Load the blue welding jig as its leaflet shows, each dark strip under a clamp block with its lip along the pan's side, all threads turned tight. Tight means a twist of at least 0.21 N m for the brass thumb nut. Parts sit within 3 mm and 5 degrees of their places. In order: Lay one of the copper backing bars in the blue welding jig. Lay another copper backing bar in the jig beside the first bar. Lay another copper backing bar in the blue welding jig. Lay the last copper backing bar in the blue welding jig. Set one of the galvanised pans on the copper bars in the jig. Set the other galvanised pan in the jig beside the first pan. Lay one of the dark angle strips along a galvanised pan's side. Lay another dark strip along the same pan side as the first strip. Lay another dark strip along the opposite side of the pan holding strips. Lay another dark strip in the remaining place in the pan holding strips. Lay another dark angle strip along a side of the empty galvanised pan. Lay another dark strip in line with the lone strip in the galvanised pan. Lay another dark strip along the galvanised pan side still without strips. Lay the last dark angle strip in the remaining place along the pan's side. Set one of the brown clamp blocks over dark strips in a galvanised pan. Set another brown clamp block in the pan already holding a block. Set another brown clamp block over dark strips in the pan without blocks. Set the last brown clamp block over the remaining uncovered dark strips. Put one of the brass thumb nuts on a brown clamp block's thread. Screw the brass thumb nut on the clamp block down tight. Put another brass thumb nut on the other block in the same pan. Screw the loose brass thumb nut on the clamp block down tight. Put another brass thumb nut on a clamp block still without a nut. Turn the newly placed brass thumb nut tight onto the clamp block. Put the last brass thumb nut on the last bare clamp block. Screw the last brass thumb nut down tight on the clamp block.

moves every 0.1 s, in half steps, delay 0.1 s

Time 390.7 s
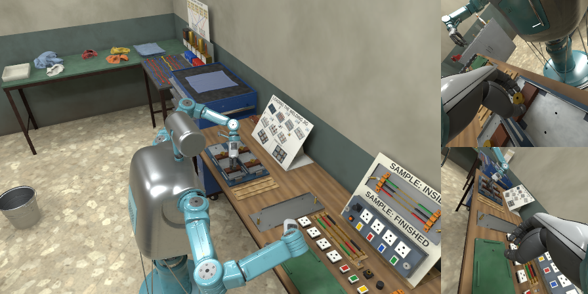C535 R552753452506597525520474594022t515529624i522565625m504565625e482729395 L504784605499600501476499597031t515477624i524431626m506430625e438717652

L500500498498404498500e432480508
L500498498498424498500
L498500498500434498500
L498500498500436500500e479482497
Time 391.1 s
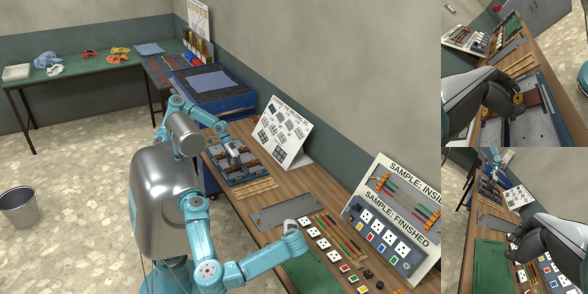C535 R552753452506597525520474594022t515529624i522565625m504565625e482729395 L504784605500600501425500566031t515477624i524430626m506430625e427713653

L498500498500436500500e484506503
L500500498500434500500e491530508
L500500500500432500500e498540511
Re500500500 L502500502500422500500e515542507
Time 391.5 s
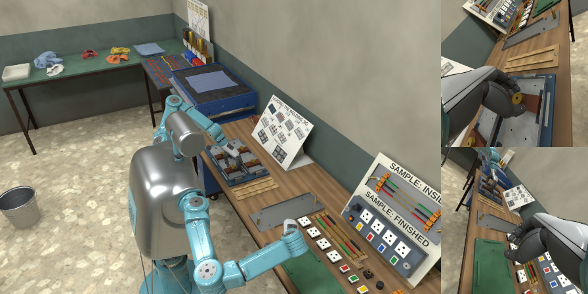C535 R552753452506597525520474594022t515529624i522565625m504565625e482729395 L504785605499600500403499525031t515477624i524430626m506430625e425717654

L502500502500408500500
L502500500500396498500
L502500500500388498500
L502502500502390500500
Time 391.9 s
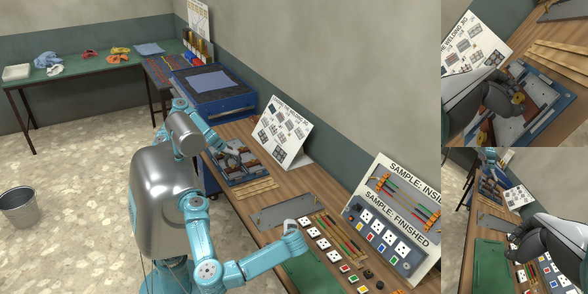C535 R552753452506597525520474595022t515529624i522565625m504565625e482729395 L504784605500600499411500454031t515477624i524430626m506430625e440719652

L502502500502402502500e610486455
L500502498502432502500
L498500498502468500500
L498502500
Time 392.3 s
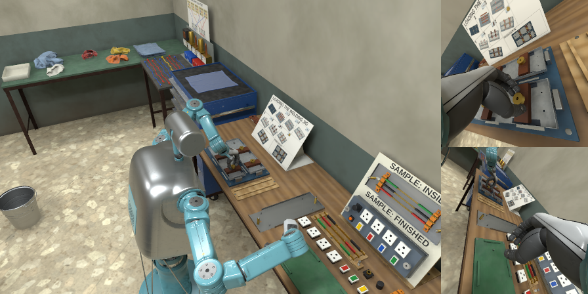C535 R552753452506597525520474595022t515529624i522565625m504565625e482728395 L504785605501600500444500417031t515477624i524430626m506430625e455717645

L500500502500498502500
hold
L500500500500500500500
hold
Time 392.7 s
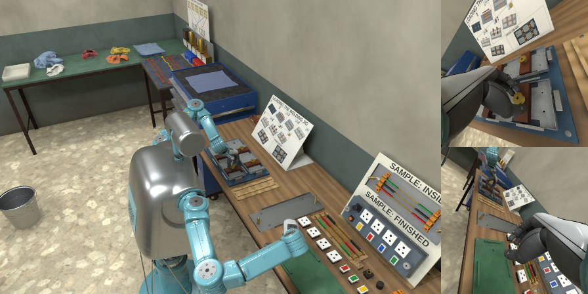C535 R552753452506597525520474594022t515529624i522565625m504565625e482728395 L504785605500600500445500417031t515477624i524430626m506430625e456717645

hold
Lt500497500i500504500m500503500
Lt500495500i500506500m500505500
Lt500495500i500507500m500505500
Lt500495500i500507500m500505500
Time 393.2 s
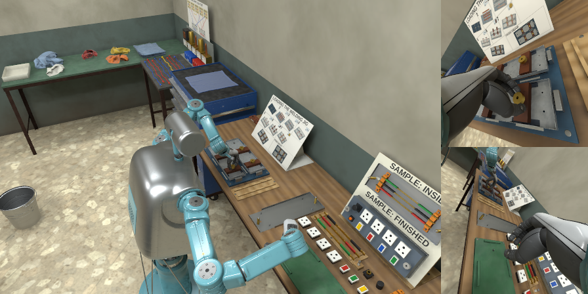C535 R552753452506597525520474594022t515529624i522565625m504565625e482728395 L504785605500600500445500417024t515473624i524434626m506434625e456717645

Lt500501500i500502500m500503500
Lt501488497i498507498m500505498
Lt502475491i497513495m500511495
Lt504466486i497517493m499515492
L500500500500508500500t503468487
L500500500500546500500t503468487i497518494m499516493
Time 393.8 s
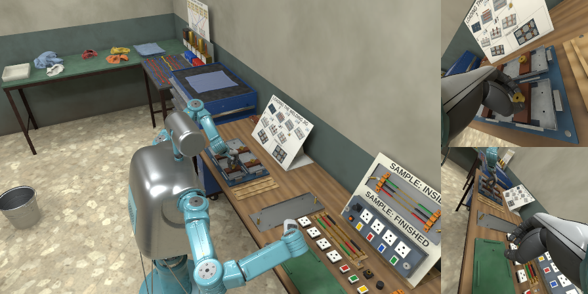C535 R552753452506597525520474594022t515529624i522565625m504565625e482728395 L504785605500600500444500417018t515470624i524437625m506437625e455717645

L500500500500586500500
L498500500500608500500t503470488i497516494m500514494e384510544
L498500500500610500500
L498500500500604500500t503468486i497518493m500515493
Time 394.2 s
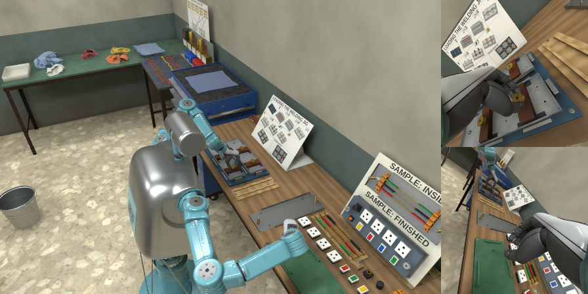C535 R552753452506597525520474594022t515529624i522565625m504565625e482728395 L504785605500600500407500464018t515470624i524437626m506437625e435720653

L498500500498596500500
L498500500498590500500
L498500500498582500500
L500500500498578498500
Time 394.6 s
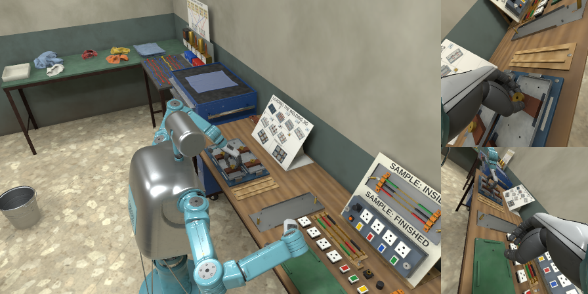C535 R552753452506597525520474594022t515529624i522565625m504565625e482728395 L504785605499600501405499531018t515470624i524437626m507436625e424722655

L500500500500578500500
L500500500500580500500e528528499
L500500500498584500500
L500500500498596500500
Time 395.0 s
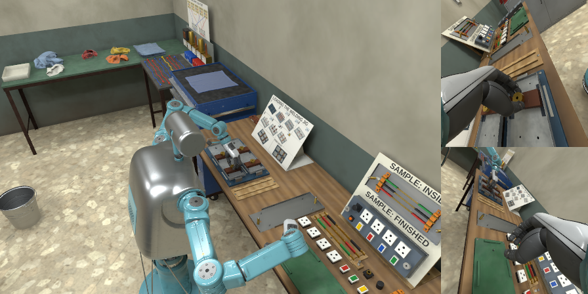C535 R552753452506597525520474594022t515529624i522565625m504565625e482728395 L504785605500600501437499577018t515470624i524438626m507436625e429726655

L500500500500606500500
L500500500500612500500
L500500500500612500500
L500500498502612498500
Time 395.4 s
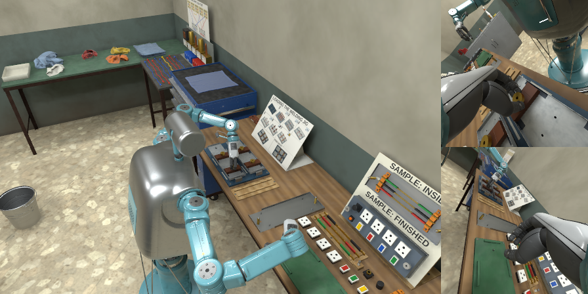C535 R552753452506597525520474595022t515529624i522565625m504565625e482728395 L504785605500600500508500600018t515470624i524438626m507436625e446729651

L498500498502612498500e590494458
L498500500502612500500e585482453
L500500500502614500500
L498500500502614500500e563486453
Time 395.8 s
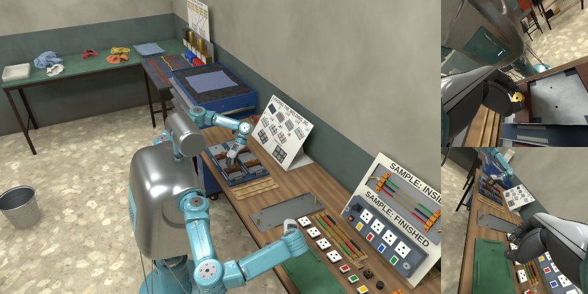C535 R552753452506597525520474595022t515529624i522565625m504565625e482729395 L504785605500600499578500563018t515470624i524438626m507436625e463728642

L500500498502612500500e553460452
L500500500504612499500e541448456
L498500500502612498500e528452465
L498500500502600500500
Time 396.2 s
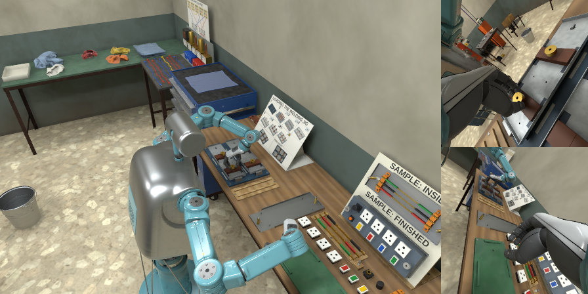C535 R552753452506597525520474595022t515529624i522565625m504565625e482729395 L504785605500600499599500486018t515470624i524438626m507437625e472720633

L498500500502584500500e509462480
L498500500502552498500
L498500500500522498500e499478494
hold
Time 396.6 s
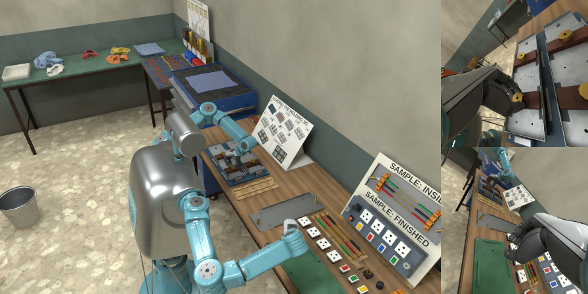C535 R552753452506597525520474594022t515529624i522565625m504565625e482729395 L504785605500600500580500441018t516470624i524438626m507437625e474714631

hold
hold
L498498500502494500500t502481494i498509497m499509497
L498496500502488500500t500498500i500501500m500501500
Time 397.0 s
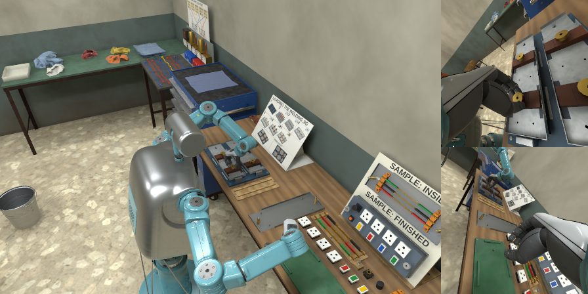C535 R552753452506597525520474595022t515529624i522565625m504565625e482729395 L504785605500600500580500440018t516471624i524438626m507437625e474714630

L498496500500474498500t500501500i500499500m500499500
L500498502500458498500t500501500i500499500m500499500
L500500502500428500500t500501499i500498499m500498499
L500500500500402500500t500501499i500498499m500498499e489512516
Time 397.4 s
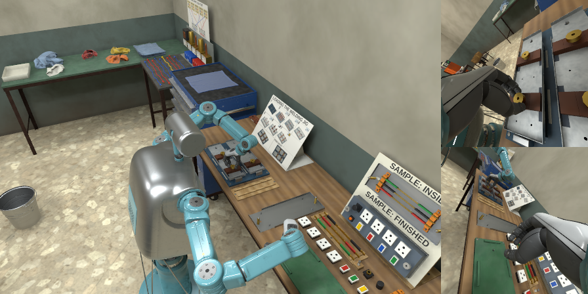C535 R552753452506597525520474594022t515529624i522565625m504565625e482729395 L504785605500600500592500461023t515473624i524436626m507435626e473716632

L500500500500388500500t500504500i499494500m500495500
L500498502500386500500m499496500e463504535
L500500502500386500500t500502500i500497500
L500500500500386500500
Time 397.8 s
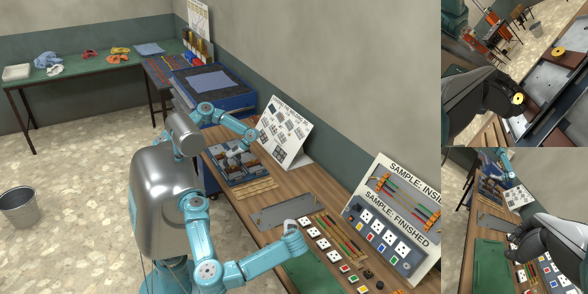C535 R552753452506597525520474594022t515529624i522565625m504565625e482729395 L504784605500600500592500539032t515477624i524430626m507430625e466717638

L500500500500386500500t500499500e426504551
L498500502500386500500
L498498500500386498500
L498500500500386498500
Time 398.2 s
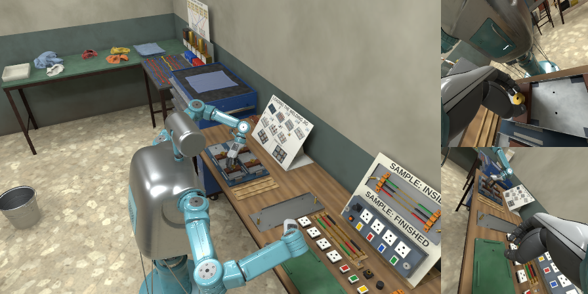C535 R552753452506597525520474594022t515529624i522565625m504565625e482729395 L504785605500600501533499594031t515476624i524430625m506430625e449718649

L500500500500386498500
Re500502500 L500500500500388498500e410490521
L498500500498402498500
L498498498498418498500
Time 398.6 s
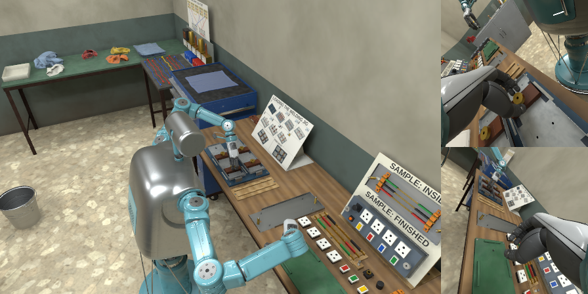C535 R552753452506597525520474594022t515529624i522565625m504565625e482729395 L504785605500600501453499588031t515476624i524430625m506430625e431717654

L500500498500426500500e467468498
L500500498500430500500e477478498
L497498496500432500500e480504503
L498498498498432500500e491528506
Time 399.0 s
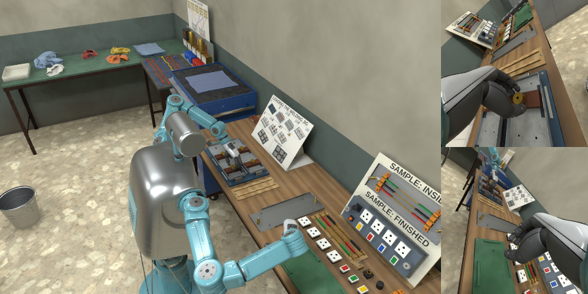C535 R552753452506597525520474594022t515529624i522565625m504565625e482729395 L504785605500600501415499552031t515476624i524430625m506430625e425714653

Re500498500 L500502500500426500500e503536508
Re500496500 L502502502500414500500e525538504
L502500502500404498500e550534497
L502498502500394498500
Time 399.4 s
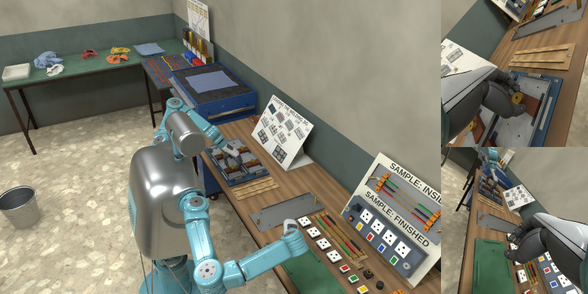C535 R552753452506597525520474595022t515529624i522565625m504565625e482728395 L504785605499600500400499498031t515476624i524430625m506430625e430721654

L502500500500392500500
L502502498502400500500
L502502500502418500500e595484461
L500500500502454502500
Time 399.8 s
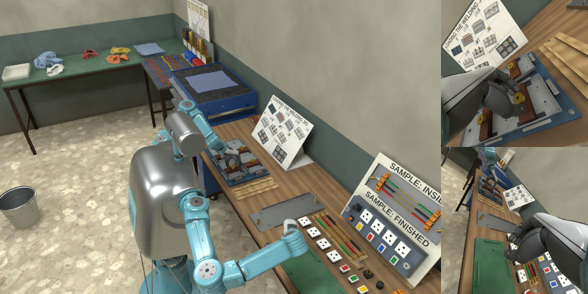C535 R552753452506597525520474595022t515529624i522565625m504565625e482729395 L504785605501600499427500432031t515476624i524430625m506430625e450720648

L500500500502484502500
hold
hold
hold
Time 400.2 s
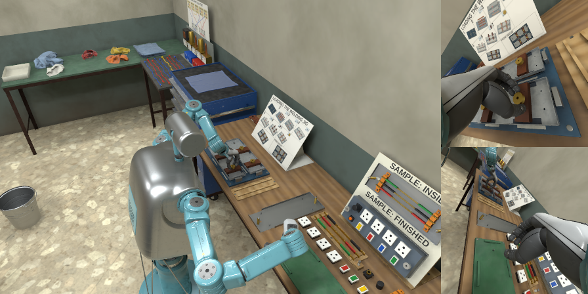C535 R552753452506597525520474594022t515529624i522565625m504565625e482729395 L504785605500600500437500423031t515476624i524430625m506430625e453719647

L500500500t500496500i500505500m500504500
hold
Lt500496500i500505500m500504500
Lt500496500i500505500m500504500
Lt500501500i499503500m500504500
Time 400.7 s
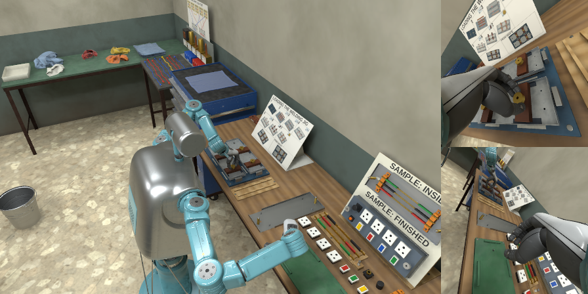C535 R552753452506597525520474594022t515529624i522565625m504565625e482729395 L504785605500600500437500423022t515473624i525436626m506435625e453719647

Lt499500500i499501500m500499500
Lt501487496i499507498m500505498
Lt503474491i498512495m499510495
Lt504467487i497517494m499515494
hold
L498500502500530500500
L498500502498576500500e416504533
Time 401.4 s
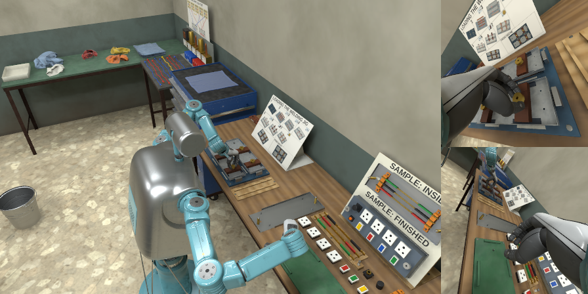C535 R552753452506597525520474594022t515529624i522565625m504565625e482729395 L504785605500600500435500424018t516470624i523437625m506436625e451720648

L498500502498608500500t502469487
L498500500500616500500
L498500500500610498500e405508516
L498500500500596498500
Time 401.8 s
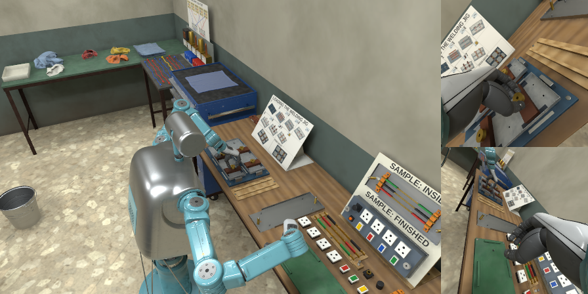C535 R552753452506597525520474594022t515529624i522565625m504565625e482729395 L504785605499600501401499488018t516470624i523437625m506436625e429721655

L498500500498584498500
L500500500498580500500
L500500502500578500500
L500500502500578500500e518494499
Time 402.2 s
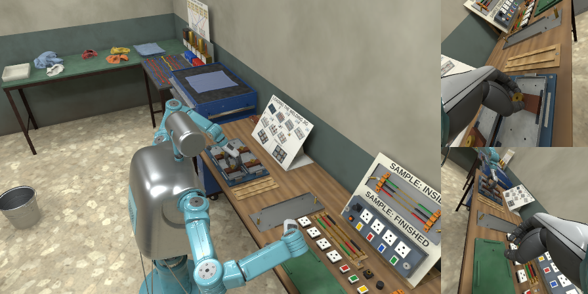C535 R552753452506597525520474594022t515529624i522565625m504565625e482728395 L504785605499600500412499548018t516470624i523437625m506436625e424722655

L500500500500580500500
L502500500500586500500
L500500500500592500500e559510492
L500500500500602500500
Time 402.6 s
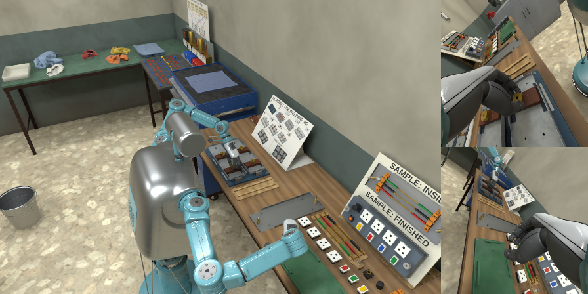C535 R552753452506597525520474595022t515529624i522565625m504565625e482729395 L504785605500600501454499589018t516470624i523437625m506436625e433723654

L500500500500614500500t501470488e591508476
L500500500500620500500e603500464
L500500498500620500500
L500500498500620500500e593500452
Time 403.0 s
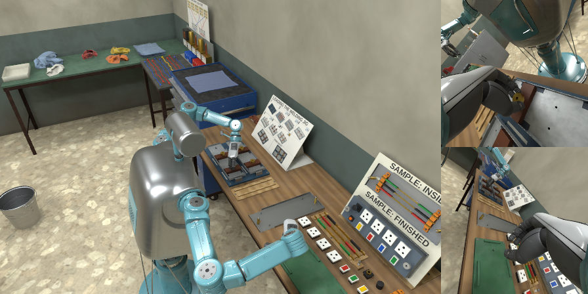C535 R552753452506597525520474595022t515529624i522565625m504565625e482728395 L504785605500600500534500594018t515470624i523437625m506436625e453724648

L500502498502620500500
L500502498502622500500e572494449
L500500498502622500500
L500500498502620500500e546482458
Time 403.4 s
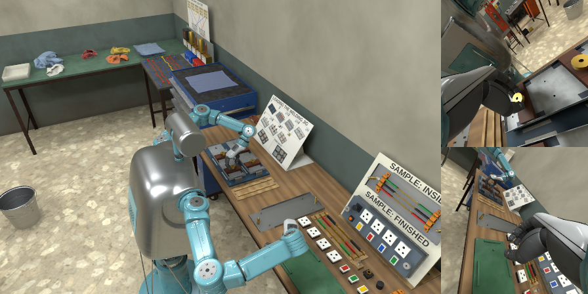C535 R552753452506597525520474595022t515529624i522565625m504565625e482729395 L504785605500600499594500535018t514470624i523438625m506437625e468723638

L500502498502620498500e534464462
L498500498502610498500
L498500498502594500500e512464478
L498500498502560500500e504464485
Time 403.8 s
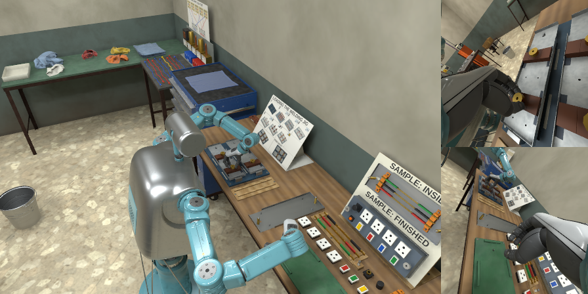C535 R552753452506597525520474595022t515529624i522565625m504565625e482729395 L505785605500600499590500456018t515471624i523438625m506437625e473717632

hold
L498500498500506500500
hold
hold
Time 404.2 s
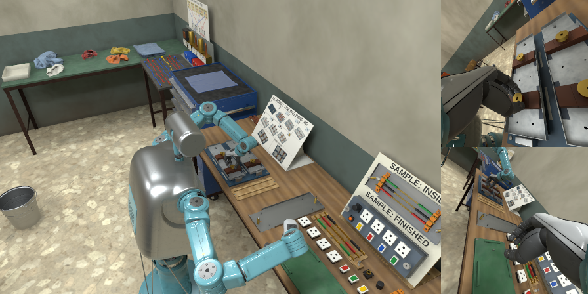C535 R552753452506597525520474595022t515529624i522565625m504565625e482728395 L505785605499600499580501440018t515470624i523438625m506437625e474715630

L498500498502494498500t501480494i499509497m500508497
L498498500502488498500t500497499i500502499m500502499
L498498500500476498500t500501500i500499500m500499500
L498498500500460498500t500501500i499499500m500499500e497502505
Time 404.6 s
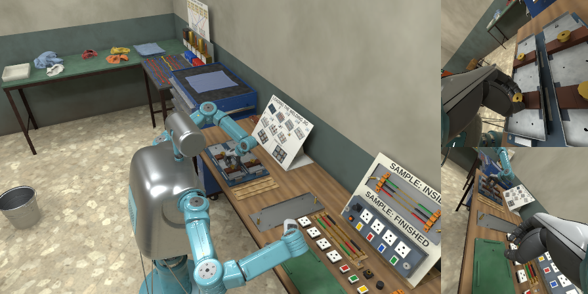C535 R552753452506597525520474595022t515529624i522565625m504565625e482728395 L504785605499600500583500445020t515472624i524437625m506436625e473715631

L498498500502430498500t500501500i499498500m500498500
L500500500502404500500t500501500i500498500m500497500e487510516
L500502500500392500500t501504500i500495500m500496500
L500500502500390500500e465510534
